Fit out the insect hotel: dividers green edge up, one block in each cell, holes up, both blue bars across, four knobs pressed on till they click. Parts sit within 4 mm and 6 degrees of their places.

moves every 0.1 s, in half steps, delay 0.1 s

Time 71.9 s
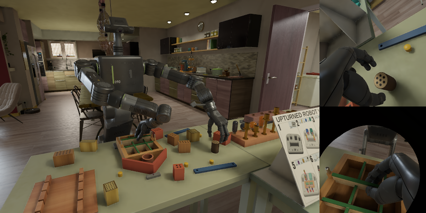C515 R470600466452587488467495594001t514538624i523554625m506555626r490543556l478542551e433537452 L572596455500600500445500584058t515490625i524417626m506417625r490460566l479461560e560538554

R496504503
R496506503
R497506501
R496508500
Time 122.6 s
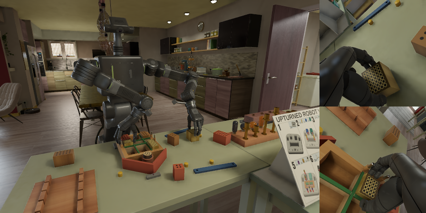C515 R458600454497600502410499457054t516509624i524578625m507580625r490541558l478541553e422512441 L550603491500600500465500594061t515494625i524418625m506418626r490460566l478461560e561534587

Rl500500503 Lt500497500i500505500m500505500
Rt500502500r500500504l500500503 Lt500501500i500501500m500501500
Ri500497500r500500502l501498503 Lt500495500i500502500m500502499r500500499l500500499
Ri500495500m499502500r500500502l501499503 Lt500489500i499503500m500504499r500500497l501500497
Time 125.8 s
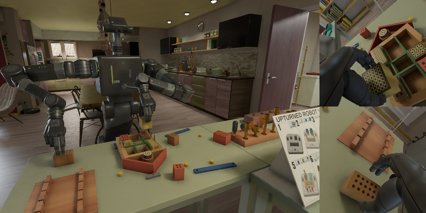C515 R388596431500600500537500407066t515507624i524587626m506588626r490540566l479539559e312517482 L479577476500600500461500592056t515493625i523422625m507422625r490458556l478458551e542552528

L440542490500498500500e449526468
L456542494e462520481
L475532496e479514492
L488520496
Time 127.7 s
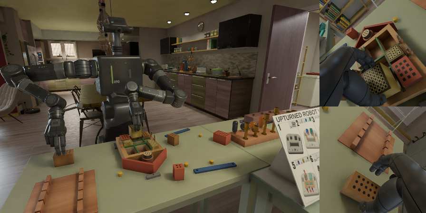C515 R389596431500600500537500407066t515507624i524587626m506588626r490540566l479539559e312517481 L466588473501600500460500592056t515493625i523422625m507422625r490458556l478458551e529558520

L504508496
L504506496
L504508497
L503510499
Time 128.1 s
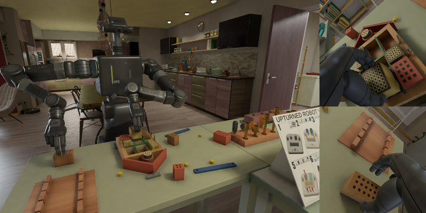C515 R389596431500600500537500407066t515507624i524587626m506588626r490540566l479539559e312517481 L467589472501600500460500591056t515493625i523422625m507422625r490458556l478458551e530559521

L502510501
L502510501
L502510501
L502510501
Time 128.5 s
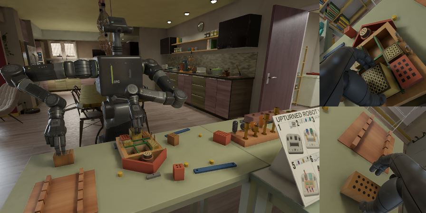C515 R389596431500600500537500407066t515507624i524587626m506588626r490540566l479539559e312517481 L467592472501600500460500592056t515493625i523422625m507422625r490458556l478458551e530560522

L502510501
L502510501
L502510501
L502510501
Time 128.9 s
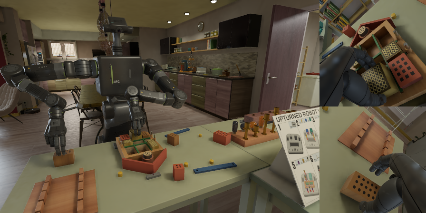C515 R389596431500600500537500407066t515507624i524587626m506588626r490540566l479539559e312517481 L467594472501600500460500592056t515493625i523422625m507422625r490458556l478458551e530560523

L502510501
L502510501
L502510501
L503510499
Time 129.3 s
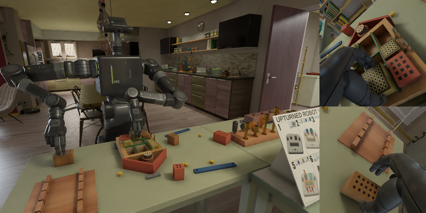C515 R389596431500600500537500407066t515507624i524587626m506588626r490540566l479539559e312517481 L467597472501600500460500592056t515493625i523422625m507422625r490458556l478458551e530561523

L503510499
L502510501
L502510501
L502508501
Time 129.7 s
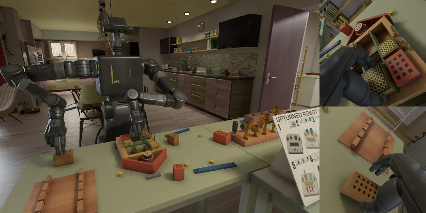C515 R389596431500600500537500407066t515507624i524587626m506588626r490540566l479539559e312517481 L467599472501600500460500592056t515493625i523422625m507422625r490458556l478458551e530562524

hold
hold
R503506499t500503500i500499499m500497499 L502502501t500490499i500505500m499505499r500499500
R503512499t500506500i500496499m500495499 Lt500497500i500502500m500502500
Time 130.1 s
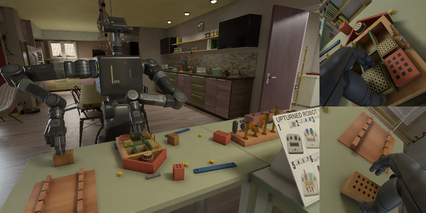C515 R389596431500600500537500407066t515507624i524587626m506588626r490540566l479539559e312517481 L467600472501600500460500591056t515493625i523422625m507422625r490458556l478458551e530563525

R502520501i500495500m500495500 L502504501t500501500i500499500m500499500r500501500
R501524503t500505500i500494500m500495500 L502504501503500499500t500501500m500498500r500501500
R502522501t500504500i500494500m500495500 Lt500501500i500498500m500498500
R502516501t500504500i500495500m500495500 Lt500502500i500497500m500497500
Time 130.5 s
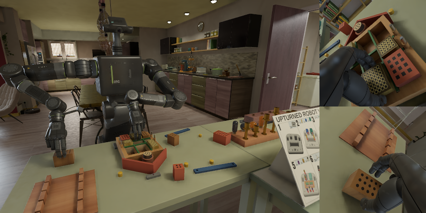C515 R389601432500600500537500407053t515513624i524581625m506581625r490540566l479539559e313516478 L467600472501600501460500591059t515495624i524420625m506421625r490458556l478458551e530563525

R503508499t500504500i500495500m500495500 L502502501t500505500i500493500m500492501r500500501l500501501
Rt500504500i500495500m500495500 Lt500506500i500492500m500488501r500502503l500501503
Rt500504500i500496500m500495500 Lt500505500m500487501r500501506l500501503
Rt500499500i500501500m501500500 Lt500501500m500494500l501501506
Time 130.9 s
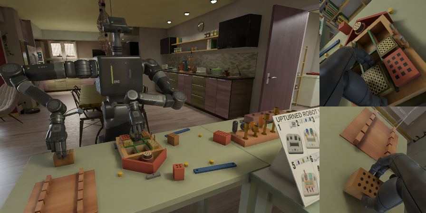C515 R389603431500600500537500407043t515517624i524575625m506575625r490540566l479539559e314516476 L467600472501600501460499591072t515499625i524413625m506411625r490460558l478459553e529563524

Rt500505499i500499500m500499499r500500499 Lm500501500r500500503l501500504
Rt501511499i499496500m500497499r500500497l500500497 Lt500499500r500500502l500500503
Rt501513498i499494499m500495499l501500497 Lr500500502l500500502
Rm500494499r500500497 Lm500501500r500500502
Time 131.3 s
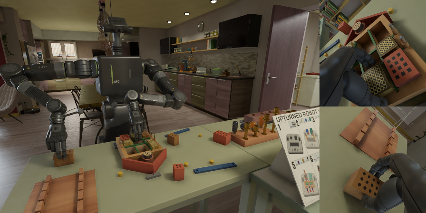C515 R389603431500600500537500407042t515518624i524575625m506575625r490540564l479539558e314516476 L467600472501600502460499591074t515499625i524411625m506410626r490460563l478460557e529563524

Rt501513498i500492499m500492499r500500497l501501497 Lt500499500r500500502
Lr500500502
R502496501t500513498r500500497l500500498 Lt500504500i500495500m500496500l501501501
R502490501r500500497l500500498e499494502 L502492501t500511499i500489500m500490500e504492493
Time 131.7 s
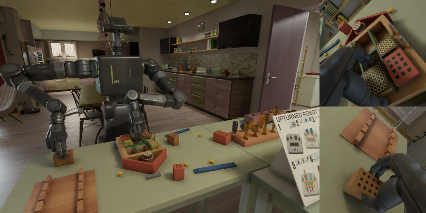C515 R389603431500600500537500407041t515518624i524574625m507574625r490540561l479540555e314516476 L467600472501600502460499592074t515499624i524411625m506410626r490460566l478460559e529563525

R506480501500502500500 L504480502t500516497i500487500m500486500
R521458502500508500500 L506460501t500510498
R538432501497520501500t501513498i499494499r500501498l500501498 L515444501t500502500i500496500
R566414506499536502500 L539440502499498502500t500497501
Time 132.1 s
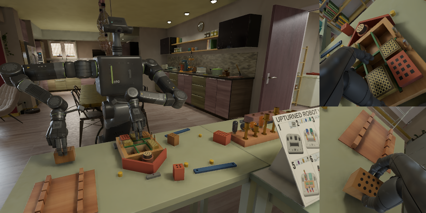C515 R391597431500600500533500405041t515518624i524574625m507574626r490540558l479540553e314515476 L467595472501600501460499592096t515514622i524397625m506396626r490460566l479461560e530561523

R591412510502550501500 L565450504500496500500
R609422510502558501500r499501499l500501499 L589470507500494500500e560470541
R616436509499564502500e669470352 L602488507500492500500e569470559
R621456509499566502500e696482373 L608496507500492500500e569470573
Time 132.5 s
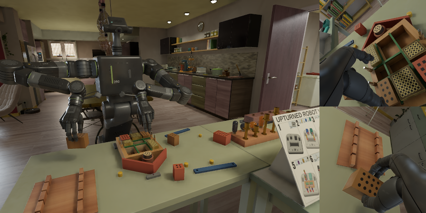C515 R409580433500600500497500400041t515518624i524574625m507574626r490541556l478541551e330511455 L481586473501600501457500590096t515510623i524398626m506396626r490460566l479461560e539555527

R622478512500568500500r500502499e705494404 L610498508500492500500e564468582
R622490515500570500500e706484438 L611498511500492500500e558466585
R620496516500568500500e698470467 L611498511498492499500e551464586
R621496514500568500500e686460495 L610498513498492499500e543464584
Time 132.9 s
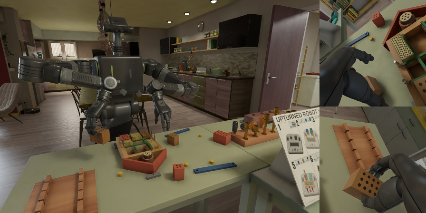C515 R434576435500600500450500413041t515518624i524574625m507574626r490543555l478542550e371508434 L505586475501600501452499587096t515510623i524398626m506396626r490460566l479461560e552548544

R618496515500568500500e673458516 L611498511500492500500e536462581
R607506514500562500500e652466532 L611498511499492502500e527462576
R595516512500554500500e628486535 L612496509497492501500e521464573
R568534507501540498500e589516527 L609498510498492499500e517466564
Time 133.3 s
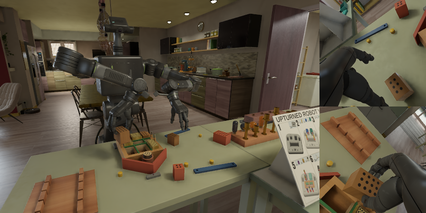C515 R458578438499600500416499445041t515518624i524574625m507574626r490543555l478542550e407500436 L528586477500600501447500585096t515510623i524398626m506396626r490460566l479461560e560541561

R540550505501524498500 L607500509500492500500
R513546500501512498500 L606506508500492500500
R503532499 L606512508501492498500
R498516499 L607518509499492497500
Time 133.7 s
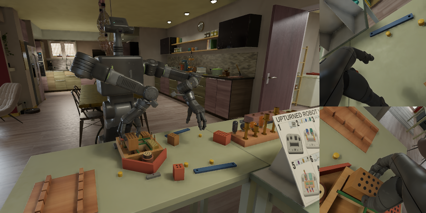C515 R466586439499600501408500460041t515518624i524574625m507574626r490543555l478542550e421505441 L551588479500600501442499582096t515510623i524398626m506396626r490460566l479461560e563534573

R497504501 L609522510498492499500
L611524511498490499500
L607524509498492499500
L595522507500492500500
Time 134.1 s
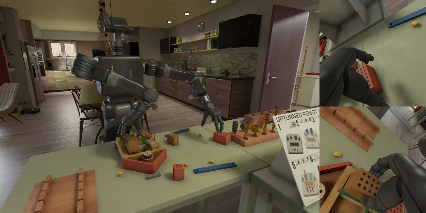C515 R467588439499600501409500459041t515518624i524574625m507574626r490543555l478542550e421506441 L575593480500600500437500578096t515510623i524398626m506396626r490460566l479461560e563533578

L580518507500494500500e501496494
L549510505499496497500
L523502503499498497500
L506500501
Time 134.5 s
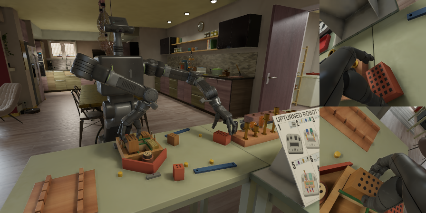C515 R467588439499600501409500459041t515518624i524574625m507574626r490543555l478542550e421506441 L589596481500600500435500576096t515510623i524398626m506396626r490460566l479461560e563532577

hold
hold
Rt502513498m499493498
hold
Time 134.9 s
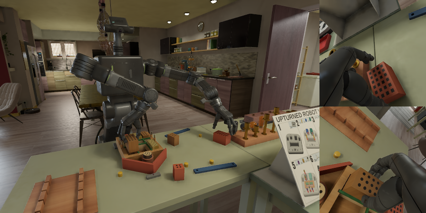C515 R466588439499600501409500459041t515518624i524574625m507574626r490543555l478542550e421506440 L590597481500600500434500575096t515510624i524398626m506396626r490460566l479461560e563532577

L495496502
R493496501 L493496501
L493496501
hold
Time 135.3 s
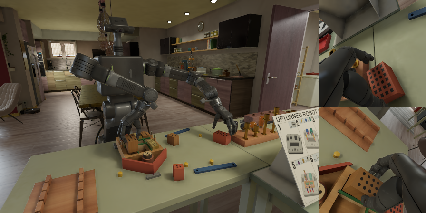C515 R466588439499600501409500459041t516518624i524574625m506574625r490543555l478542550e421506440 L590596481500600500434500575096t515510623i524398626m506396626r490460566l479461560e563532577

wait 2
R497500501500498500500
R496504500502496501500
R496506500502496501500
R496508500502498501500t500513498
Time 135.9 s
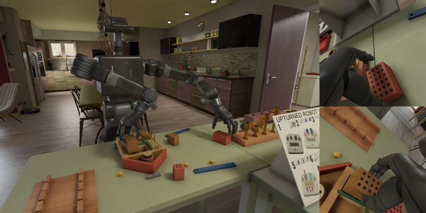C515 R466588439499600501409500458041t516518624i524574625m506574625r490543555l478542550e421506440 L589596481500600500434500575096t515510623i524398626m506396626r490460566l479461560e563532577

R497508501
R497508501
R497508501
R497508501
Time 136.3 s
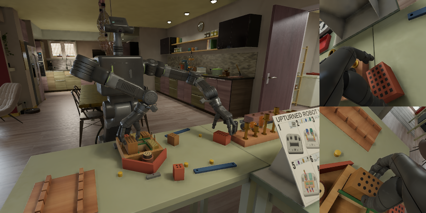C515 R466591438498600502410499457041t516518624i524574625m506574625r490543555l478542550e421508440 L589596481500600500434500575096t515510623i524398626m506396626r490460566l479461560e563532577

R497508501
R497508501
R497508501
R497508501
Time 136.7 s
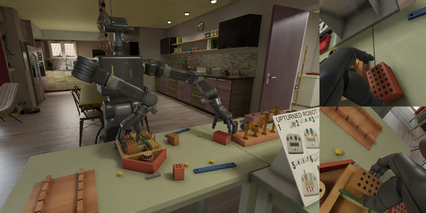C515 R466593438499600502410500457041t516518624i524574625m506574625r490543555l478542550e421509440 L589596481500600500434500575096t515510623i524398626m506396626r490460566l479461560e563532577

R497508501t499513498
R497508501
R497508501
R497508501
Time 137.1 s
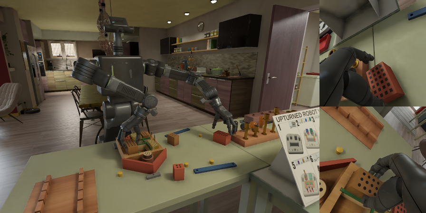C515 R466595438498600502410500457041t515518624i524574625m506574626r490543555l478542550e422511441 L589596481500600500434500575096t515510623i524398626m506396626r490460566l479461560e563532577

R497508501
R497508501
R497508501
R497508501
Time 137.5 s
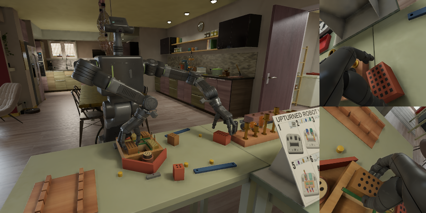C515 R465597438498600502410500457041t515518624i524574625m506574625r490543555l478542550e422512441 L589596481500600500434500575096t515510623i524398626m506396626r490460566l479461560e563532577

R497508501
R497508501
R497504501
R497500501
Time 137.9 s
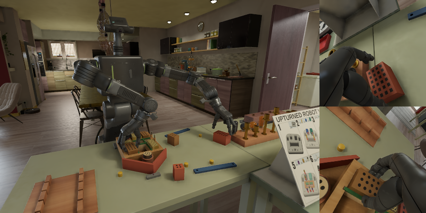C515 R465600438498600502410500457041t515518624i524574625m506574626r490543555l478542550e422514441 L589596481500600500434500575096t515510623i524398626m506396626r490460566l479461560e563532577

R497498501
hold
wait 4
Rt500507499i500497500m500496499 L497504501t500492501i500503500m500504500
R497496501t500501500i500499500m500499500 L497512501i500503500
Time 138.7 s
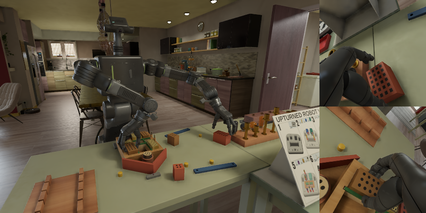C515 R465600438498600502410499457041t515518624i524574625m506574626r490543555l478542550e422514441 L589596481500600500434500575096t515510623i524398626m506396626r490460566l479461560e563532577

Rt500499500i500501500m500501500 L497520501t500493501m500504500
Rt500499500i500502500m500502500 L499524502t500495500m500504500
Rt500498500i500503500m500502500 L499524502t500496500i500496498m500504500
Rt500498500i500503500m500503500 L499518502t500496500i500496498m500505500
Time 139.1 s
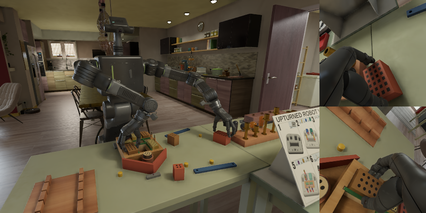C515 R465600439498600502410500457044t515516625i524575626m506575626r490543555l478542550e422514441 L589601481500600500434500576083t515501625i523405627m506401626r490460566l479461560e562534576

Rt500495500i500506500m500506500r500499502l500499501 Lt500501500i500492498m500505500
Rt500497500r500498506l501498505 Lm500505500
Ri500503500r500499504l500499504 Lm500505500
Rr500497504l500500505 L497498501t500497501i500499500m500501500
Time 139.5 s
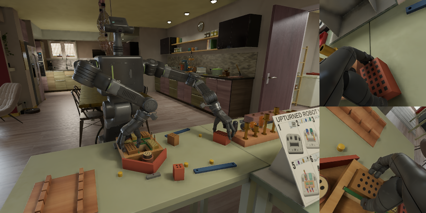C515 R465599439499600502410500457054t515512625i524581626m506581626r490542558l478540552e422513441 L590603482500600500434500575083t515501624i523399626m506407625r490460566l479461560e562535576

Rr500498504l500499504 Lt500490501i500504501m500504500r500500498l500500498
Rl501499504 Lt501483500i500507502m500507499r500500497l500500497
Lt501482500i500507502m500509500r500500497l501500497
Rr500500502 Lt500485500m500510499r500500497l501499497
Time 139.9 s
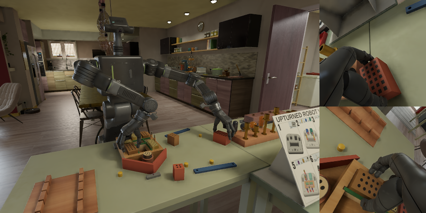C515 R465600439499600502410500457055t515512625i524582626m506582626r490539563l478539558e422513441 L589603482500600500434500575078t515497625i523401626m506407625r490460564l479461558e562535576

Lt500485500i500505501m500512499r500500497
Rr500501501l500500501 Lr500500497l500500498
Rr500501501 L498496499r500500497l500500498
L498496499
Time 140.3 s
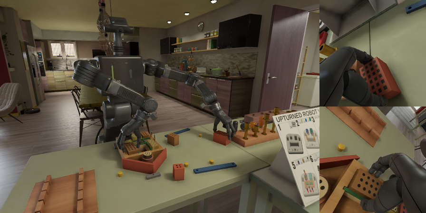C515 R465600438499600502410500457055t515512625i524582626m506582626r490540565l479539559e422513441 L590603482500600500434500575077t515497625i523403627m506407625r490460561l479460555e562535576

Li500502501r500499497l500499498
hold
hold
R497486501 L498494499i500504501m500510500r500499499l500499499
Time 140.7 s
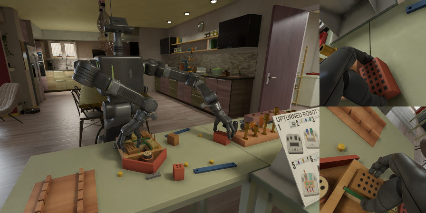C515 R465600439499600502410500457055t515512625i524582626m506582626r490540566l478539560e422513441 L590603482500600500434500575077t515497625i523402627m506408625r490459557l479460552e562535576

R496474498 L497488501
R492460489500498500500 L492472498
R482454478500494500500 L484456496t499484500r499499499
R463464452498488499500 L467440490500502500500
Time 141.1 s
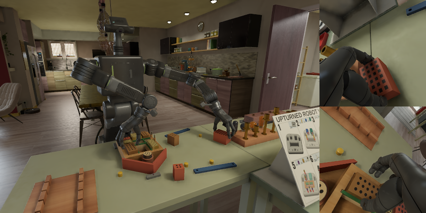C515 R465594437498600502410499456055t515512625i524582626m506582626r490540566l478539560e421511440 L589600481500600500434500576077t515497625i524403627m506407626r490458557l478459551e562534576

R445482427498484499500 L451430486500504500500
R436492409500482500500 L431424477500506500500
R434496404500480500500 L420426473500506500500
R434498404498480499500 L413434472500506500500
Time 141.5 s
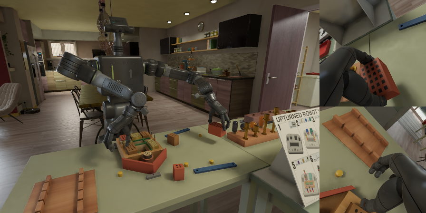C515 R454590421498600502416500446055t515512625i524582626m506582626r490540566l478539560e410505436 L578587477500600500437500577077t514497625i524403627m506407626r490458556l478459551e563531576

R436500405498480499500 L413444472500506500500e504492470
R438498410498482499500 L411460473500508500500
R444496420498482499500 L412476471500508500500
R459498444498488499500e455508495 L412488474502508501500
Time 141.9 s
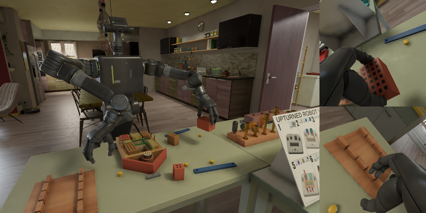C515 R441590402499600501424500435055t515512625i524582626m506582626r490540566l478539560e396503434 L560577472501600500441501580077t514497625i524403627m506407626r490458556l478459551e564530570

R476498468498492499500e470514496 L411494473500506500500t501484500m500511499r500499499
R490500488e486510497 L413496472500506500500
R496498498 L412496471500508500500
L412496471500508500500
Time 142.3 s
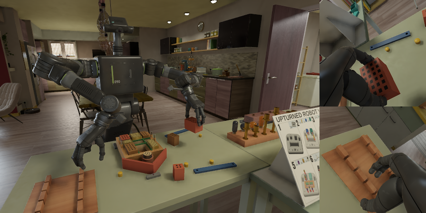C515 R437591395499600501428500431055t515512625i524582626m506582626r490540566l478539560e389505433 L542577465500600500444500583077t515497625i524403627m506407626r490457556l478459551e562534560

L411498473500508500500
L412496474500506500500e479514436
L411496473500506500500e475512434
L413496472500506500500e468512430
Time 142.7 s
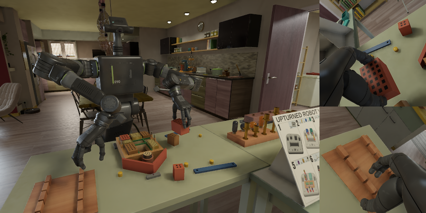C515 R437590395499600500428500431055t515512625i524582626m506582626r490540566l478539560e389505433 L524577459501600500449500586077t515497625i524403627m506407626r490457556l478459551e558538547

L412496471499508502500e464512433
L413496472500508500500e462512434
L412498474500508500500e457512434
L412500474500506500500e455514437
